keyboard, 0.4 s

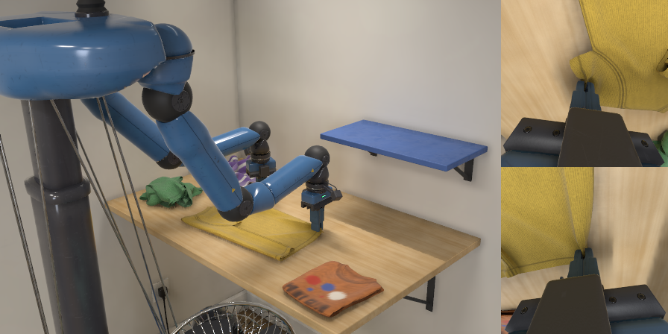R 175 785 1594, 0 100 0, 71 0 71, 5. L 11 773 1845, 1 100 1, -95 1 -30, 4. Base. Camera 815, -1 34 94, 100 4 0

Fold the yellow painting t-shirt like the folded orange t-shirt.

R> a2 r4 s3 i1 z2 L> a8 r15 s8 i1 q4 l2 x4
